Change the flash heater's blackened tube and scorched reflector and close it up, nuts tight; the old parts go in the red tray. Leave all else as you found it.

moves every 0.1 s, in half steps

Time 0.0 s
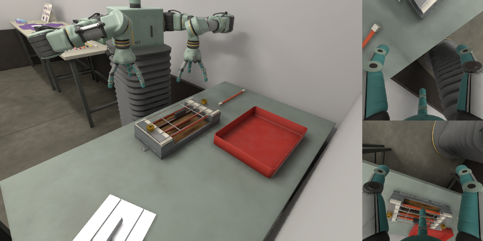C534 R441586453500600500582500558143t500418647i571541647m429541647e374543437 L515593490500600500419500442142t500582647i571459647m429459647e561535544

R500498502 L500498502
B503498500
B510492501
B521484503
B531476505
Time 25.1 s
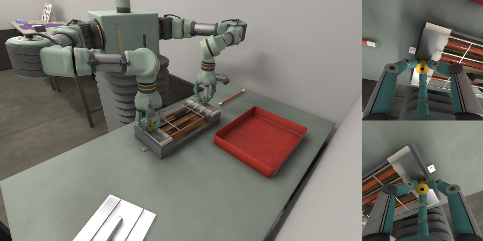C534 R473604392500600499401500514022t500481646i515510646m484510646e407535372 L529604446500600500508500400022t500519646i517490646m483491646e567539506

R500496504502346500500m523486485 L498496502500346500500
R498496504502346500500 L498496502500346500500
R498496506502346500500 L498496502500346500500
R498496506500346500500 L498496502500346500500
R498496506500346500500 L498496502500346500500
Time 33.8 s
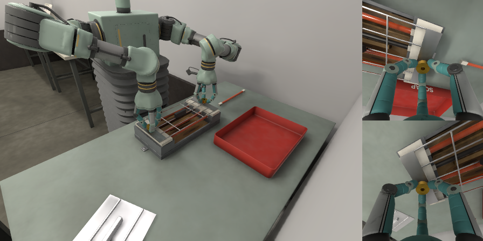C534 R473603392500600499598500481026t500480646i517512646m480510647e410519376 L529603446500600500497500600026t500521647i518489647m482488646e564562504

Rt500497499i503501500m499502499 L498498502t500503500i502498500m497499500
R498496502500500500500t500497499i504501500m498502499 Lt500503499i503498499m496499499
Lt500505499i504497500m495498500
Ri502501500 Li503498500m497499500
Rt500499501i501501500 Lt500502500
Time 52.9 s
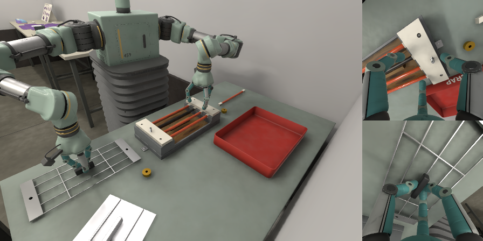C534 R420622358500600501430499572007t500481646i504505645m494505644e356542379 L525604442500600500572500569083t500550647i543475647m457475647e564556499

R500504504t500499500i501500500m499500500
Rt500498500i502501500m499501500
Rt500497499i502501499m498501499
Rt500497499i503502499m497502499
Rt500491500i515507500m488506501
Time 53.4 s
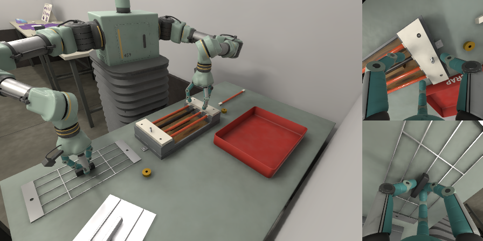C534 R421622358500600500430500572016t500476646i508507645m490507644e356543379 L525604442500600500572500569083t500550647i543475647m457475647e564556499

Ri515507501m487506502
Rt500497500
Rt500503500i506502501m494503501
hold
Ri502500500
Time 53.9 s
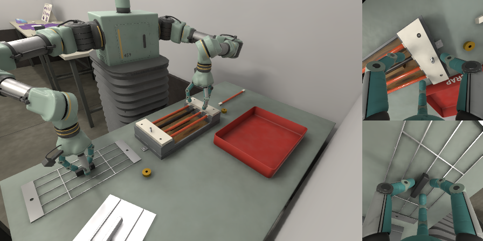C534 R421622358500600500430500572037t500473646i522513647m477513646e356543379 L525604442500600500572500569083t500550647i543475647m457475647e564556499

hold
hold
hold
hold
R502498504 L502498504
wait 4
R502480504
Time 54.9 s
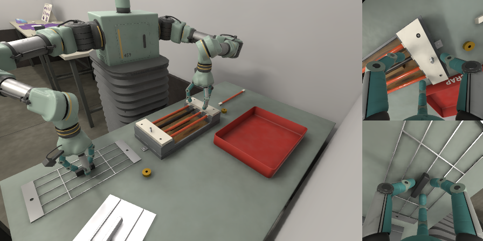C534 R421622358500600500430500572038t500473646i523513646m477513646e357543379 L525604442500600500572500569083t500550647i543475647m457475647e564556500

R502464504t500495500i504502500m496502500
R509442507500504500500t500487500i511506500m488506500
R517432513500512500500t500480500i518510500m482510500e514470495
R538426529500530500500t500482500i517510500m483510500
R562426543500550502500
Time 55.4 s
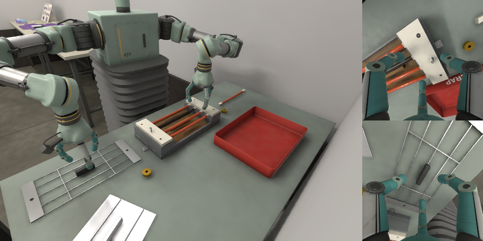C534 R423612359500600500435500576074t500455647i538522647m462522647e357538379 L525604442500600500572500569083t500550647i543475647m457475647e564556500

R585432558500566502500
R597440565500576502500
R604448570500580500500
R606456574500584500500
R606462576500586500500
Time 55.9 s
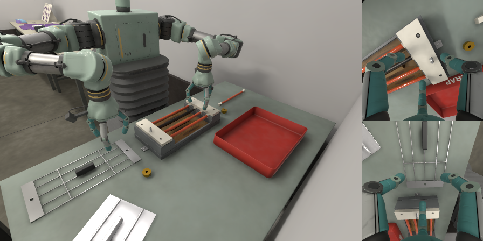C534 R445600374499600500487500599085t500450647i543525646m457525646e372535374 L525604442500600500572500569083t500550647i543475647m457475647e564556500

R608466576500588500500e615496481
R610474576500588500500e619498487
R610480576498588500500e624504492
R608492574500588500500
R602502570500584500500
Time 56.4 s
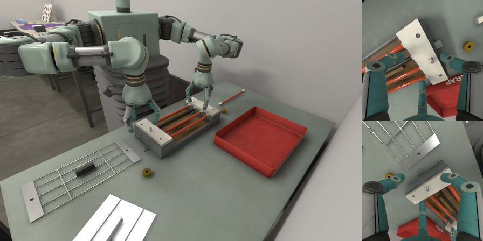C534 R467596389499600500547501588085t500450647i543525646m457525646e397535372 L525604442500600500572500569083t500550647i543475647m457475647e564556500

R585518560500570500500
R564530545500552500500
R536540527500532500500
R515542513
R502532504
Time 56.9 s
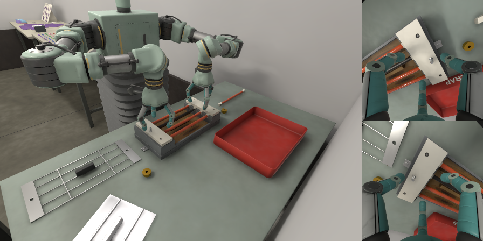C534 R478603396499600500572501570085t500450647i543525646m457525646e412542373 L525604443500600500572500569083t500550647i543475647m457475647e564556500

hold
hold
hold
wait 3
R496498500
hold
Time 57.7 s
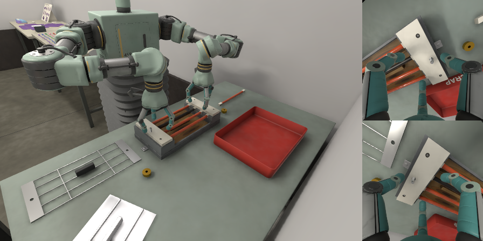C534 R478604396499600500572501570085t500450647i543525646m457525646e412543373 L525604443500600500572500569083t500550647i543475647m457475647e564556500

hold
hold
R498510502498500498500 L498510500
R496520502 L500524500498500498500
R496528502 L500532500
R496524502 L500528502
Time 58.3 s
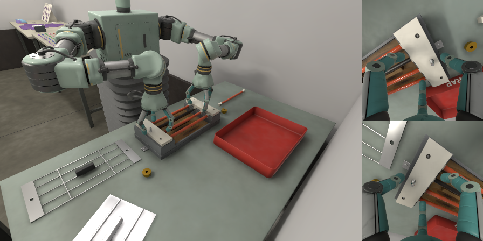C534 R478607396500600499572501570085t500450647i543525646m457525646e411545373 L525607442500600500572500569083t500550647i543475647m457475647e564558500

R498514502 L498516502
hold
hold
Rt500504500i496498500m504498500 Lt500496500i496502500m503502500
Rt500512500i490494500m510494500 Lt500488500i490506500m510506500
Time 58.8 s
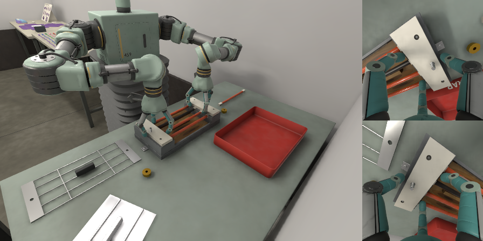C534 R477609396500600499572501570083t500451647i543525646m457525646e411547373 L525610442500600499572500569082t500549647i542475647m457475647e564560501

Rt500512500i490494500m510494500 Lt500488500i490506500m510506500
Rt500504500i497498500m503498500 Lt500497500i499501500m503502500
Rt500503499i497498499m503498499 Lt500498499i497504499m501501499
Rt500508498i491494498m509494498 Lt500492498i491509497m506504498
Rt500513497i485491496m515491496 Lt500487497i484512495m514508496
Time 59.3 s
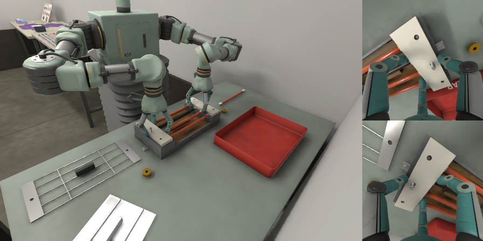C534 R477609396500600499572501570064t500458646i533520646m467520646e411547373 L525610442500600499572500570067t500543647i535476647m467480646e564560501

Ri487491497m512492497
Rt500518496i488489496m512490496 Lt500483496i484514495m513509496
Rt500519496i492489497m508489497 Lt500482496i490509497m511510496
Rt500517496i493489497
Ri493488497m507488497 Lm508511497
Li493509498
Ri494487497m506487497
hold
Li494510497m507512496
Ri495487497m505487497
L498496500
L496496500m506513496
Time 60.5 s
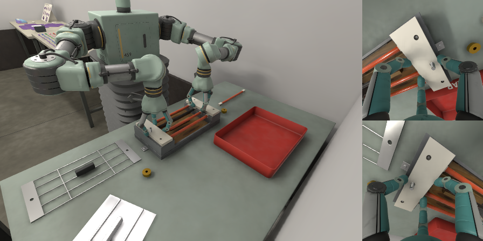C534 R478609396500600499572501570057t500458647i528518645m472518645e411547373 L525610442500600499572500569055t500542647i526481645m474481645e564560501

Ri496487497m504487497
hold
Rm503487498 L498496500
Li495510498m506514497
hold
R498496500i497487497 L498494500
R498492500 L498490502
R498482500500502500500 L498482502
R496470500 L498470502
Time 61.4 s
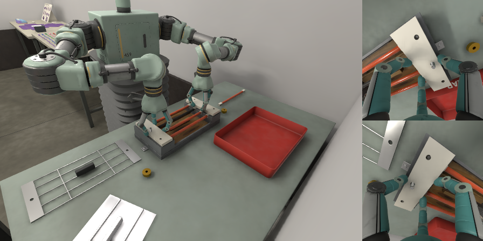C534 R478608396500600499572501569058t500457647i529518645m472518646e411546373 L525608442500600499572500569055t500542647i526482645m474482645e564559500

R496456502 L498460502
R496448502 L498452502i496510497m505514496
R498442500500498500500 L498448502
R500446498500496500500 L498446502
R504454496500490500500 L499452508
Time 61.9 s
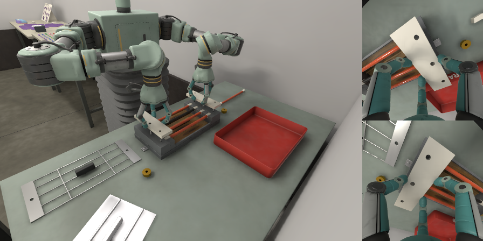C534 R477598396500600500571500570058t500457647i529518645m472518646e411540373 L525599442500600499572500569055t500542647i525482645m473482645e564554499

R509470491500482500500 L502460520
R517480485500472500500 L507474540
R522490478500464500500 L513490559i497510498m505514496
R526492474500456500500 L516510579
R528496474500452500500 L519530593
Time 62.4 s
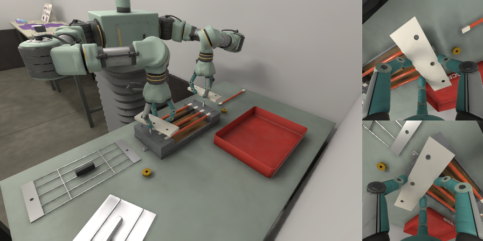C534 R482596391500600500554500584058t500457647i529518645m472518646e413536373 L527597452500600499572500569055t500542647i526482645m473483645e567551506

R528500472498450498500 L519546597
R528504472498450498500 L519558593i498511498
R528506470498450498500 L516566581502502500500
R528506470500450500500 L513570565
R528508470500450500500 L508570550
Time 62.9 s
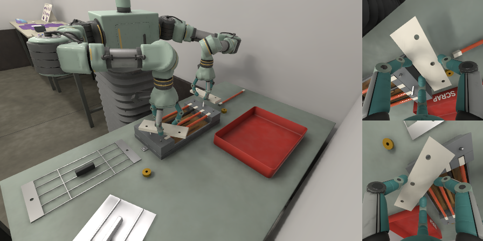C534 R488597385500600500520500598058t500457647i529518645m472518646e417535375 L531610469500600500572500569055t500543647i526482645m473483645e569558527

R528510470500450500500 L505566536
R528514470500450498500 L502560524
R528516470498450498500 L501550514
R528518470498450498500 L498540506
R528520470498450500500 L498530502i499511498
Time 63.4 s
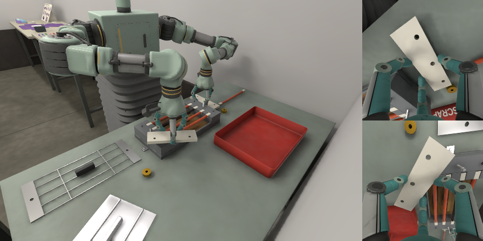C534 R494601379501600500484500599058t500457647i529518645m472518646e423535376 L532622473500600500573500569055t500543647i526482645m473483645e567565534

R528522470500452500500 L498520502
R526524470500452500500
R526528472500454498500
R524530474498456498500
R522534474498458498500
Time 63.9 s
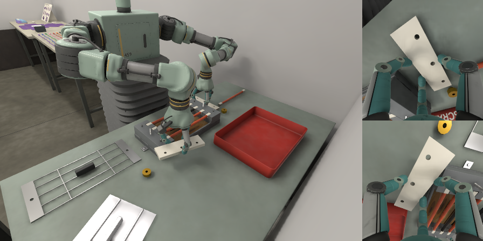C534 R501607373501600500453500588058t500457647i529518645m472517646e430537379 L532624473500600500572500569055t500543647i526482645m474483645e567566534

R520538476498460498500
R518544479500464498500 Li499512498m504513497
R517550481500468498500
R513554485500474500500
R507552489498482500500
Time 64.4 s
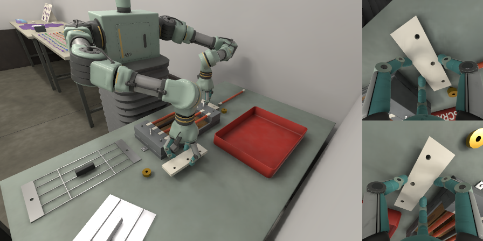C534 R505618368501600500433500574058t500457647i529518645m472517646e435544381 L532624473500600500572500569055t500543647i527483645m474483645e567566534

R504544496
R500534498
R498522500500498500500t500510498i498495499m502495499 L496496500t500490498i499504499m503505499
R496510502t500499500i499500500m501500500 Lt500499500i499500500m501500500
R496502502t500499500i501501500m499501500 Lt500501500i501499500m499499500
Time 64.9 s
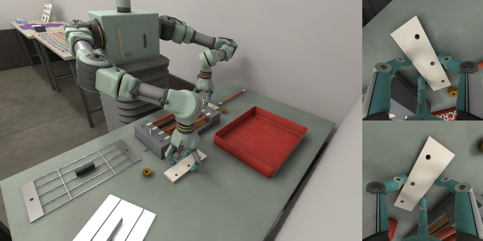C534 R506624368500600500431500572059t500455647i529518645m472518646e438548383 L532624473500600500572500569057t500544647i527481645m474481645e567566534

Rt500498500i503501500m497501500 Lt500503500i503499500m497500500
Rt500497500i504501500m496501500 Lt500503500i504499500m496499500
Rt500493500i511505500m488506500 Lt500507500i512495501m487495501
Rt500491500i512506501m487506501 Lt500508500i514494501m484493501
Rt500496500 L498498500t500503500m488495501
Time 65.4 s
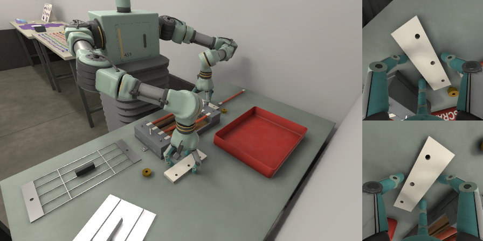C534 R505624368500600500431500572081t500447647i540524646m461524646e438549383 L532624473500600500572500569081t500553647i539476646m460476647e567566534

Rt500501500m493503501 Lt500499499
Rt500503500i504501501m496502500 Li503499500
Rm497501500
hold
Ri502501500m500499500
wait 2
Rm501500500
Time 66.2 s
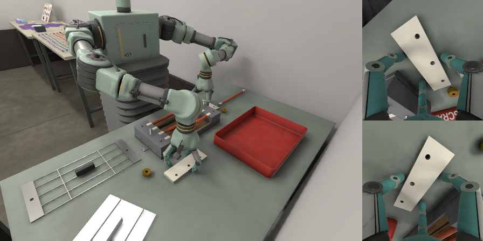C534 R505624368500600500431500572086t500449647i544525647m456525647e438548383 L532624473500600500572500569084t500551646i543475646m457475647e567566534

R496496500 L498494500
R496484500 L498480500
R496470498 L498460500t500496500i496502500m503502500
R491454493i499500500 L496432498498502500500t500488500i490506500m510506500
R483450483 L493412492500506500500t500488500i490506500m510506500
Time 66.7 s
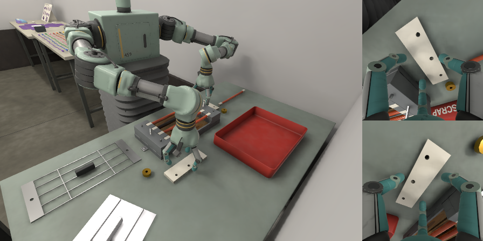C534 R505620367500600500431500572086t500449647i544526647m456525647e437546382 L532618473500600499573500569071t500543646i537478647m462478647e568564534

R463454467 L486398473500520500500t500488500i490506500m510506500
R446464448 L478396448500536498500t500488500i490506500m511506500
R435476433 L468410418500558498500t500488500i490506500m511506500
R434486429 L460430395502574498500t500498500i498501500m502501499
R443494440 L455456379502586500500t500496499i494504498m507504498
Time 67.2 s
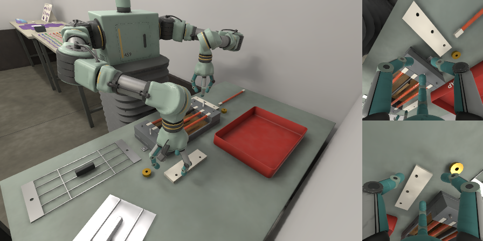C534 R495614356500600500431500572086t500449647i544526647m456525647e429542378 L527600459501600500592499540044t500529646i526485647m474485646e569553517

R456498455 L452478371502592500500t500497500i497502500m503502500
R472498476 L450498369500594500500i496502500
R487498491500500498500 L450510367498596500500t500501500i500500501m499500500
L452522369498594500500t500495498i493504497m507504497
L454528371498592500500t500498500i499501500m501501500
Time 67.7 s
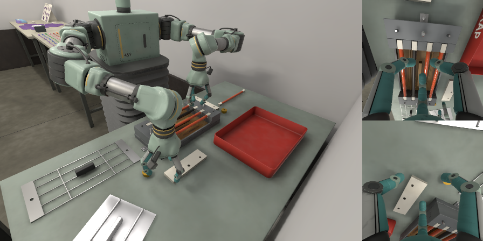C534 R490614351501600500431501572086t500449647i544526647m456525647e425542377 L518600432500600500597500474031t500524645i520488645m480488645e561546490

R498496504500500500500 L456534377500588500500t500496499i495503498m505503498
L459534387498582500500t500493498i491505497m509505497
L465530410498568500500t500499500i499501500m501501500
L475524434498550500500t500503502i504498503m495498503
L485512463498530498500i507496503m493496503
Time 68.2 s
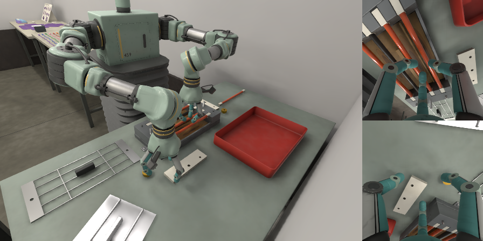C534 R490614351501600500431501572086t500449647i544526647m456525647e425542377 L510607411500600500572500431028t500523646i519489646m481489646e549546471

hold
Li502499500
L500498502
R498498502
hold
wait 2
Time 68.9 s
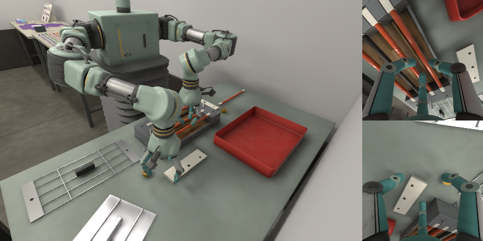C534 R490614351501600500431501572086t500449647i544526647m456525647e425542377 L510608409501600500569499428033t500524647i521488646m479488647e547546469

L500498504
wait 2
L500510506500500502500
L501524508
L501532508
L500530506
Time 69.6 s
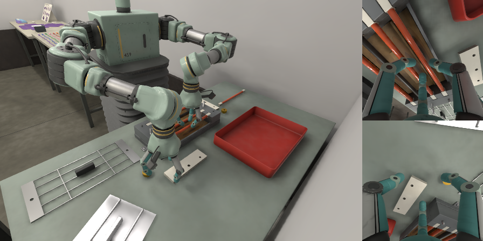C534 R490614351501600500431501572086t500449647i544526647m456525647e425542377 L510612410500600500569500428033t500524647i521488646m479488647e548548470

hold
hold
hold
Lt500496500i497502500m504502500
Lt500495500i496502500
Lt500495500i496502500m504503500
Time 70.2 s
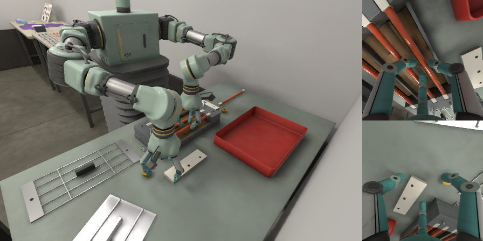C534 R490614351501600500431501572086t500449647i544526647m456525647e425542377 L510613410500600500570500428028t500521647i519489647m481489647e548550470

Lt500495500i496502500m505503500
Lt500499500i496502500
Li496502500m505503500
Li496502500m505503500
Li496503500m505503500
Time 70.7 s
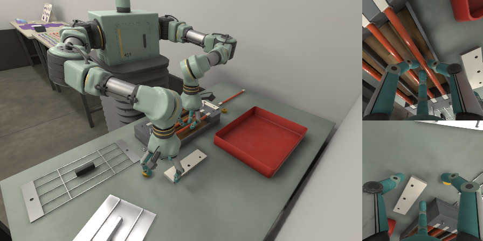C534 R490614351501600500431501572086t500449647i544526647m456525647e425542377 L510613410500600500570500428018t500519647i514492647m487493647e548549470

Li496503500m505503500
Li496503500m505503500
Li495503500m506503499
Li495503500m506504499
Li495503500
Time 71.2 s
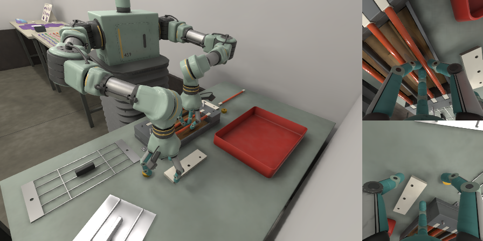C534 R490614351501600500431501572086t500449647i544526647m456525647e425542377 L510613410500600500569500428010t500520647i509495647m493495648e548549470

Lt500495498i495503497m505504497
Lt500489495i488507491m512508491
Lt500483492i482511486m519511486
Lt500482491i481511485m520512484
hold
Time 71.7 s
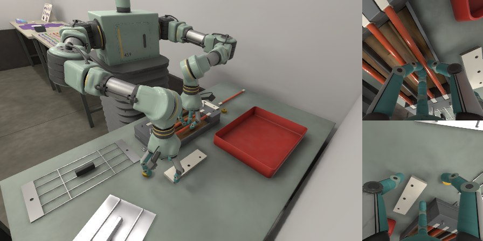C534 R490614351501600500431501572086t500449647i544526647m456525647e425542377 L510613410500600500570500428006t500519647i506496646m495496647e548550470

L498498502
Li482511487
hold
hold
L500494504496500494500
L498490504491500491500
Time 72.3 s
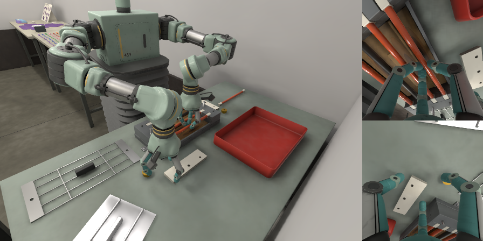C534 R490614351501600500431501572086t500449647i544526647m456525647e425542377 L510613410501600499570498428005t500519646i506496646m495496646e548550470

L498476504491500491500
L498464504
L500452502
R500494504t500504500i497498500m503498500 L502450504
R501484512t500512500i490494500m510494500 L511454511
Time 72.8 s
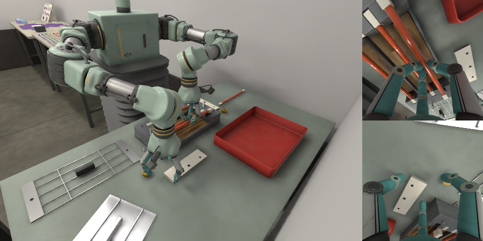C534 R490614351501600500431501572082t500452647i542525647m458524647e425542377 L510606410504600496569494428005t500519646i506497646m495496646e548545470

R504470524t500512500i490494500m510494500 L526458522
R508458550t500512500i490494500m510494500 L547468540
R514456577t500513500i489494500m511494500 L566474555
R520460605t500513500i489494500m511494500 L584482570
R525468620t500502500i495497500m505497500 L594486577
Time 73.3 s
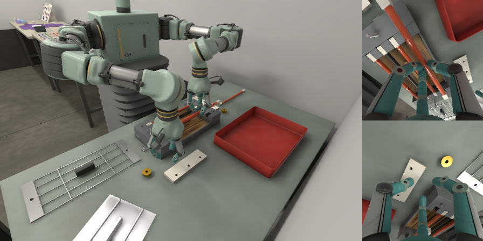C534 R493607364501600500431501572043t500472647i526515647m474515647e423537376 L522601420504600495569494428005t500519646i506497646m495496646e556540480

R526476630500500502500t500505498i494496498m507496498 L600492581
R526482632t500503500i497498500m504498500 L602496580
R526488634t500504499i496497499m504497499 L602502580
R526492632t500507498i491495497m509495497 L603506582
R526496632t500501499i498499499m502499499 L601508583502500502500
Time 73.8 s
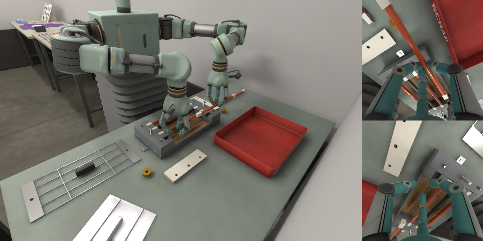C534 R499604391500600500431501572027t500478645i518511645m482510645e428534378 L543601436504600495569494428005t500519646i506497646m495496646e566539502

R524500631t500505499i494497498m507496498 L600510581
R524506625t500497502i503502502m496502502 L598514579
R521510613 L598518579
R517514589i504502502 L598522581
R511514563 L598524579
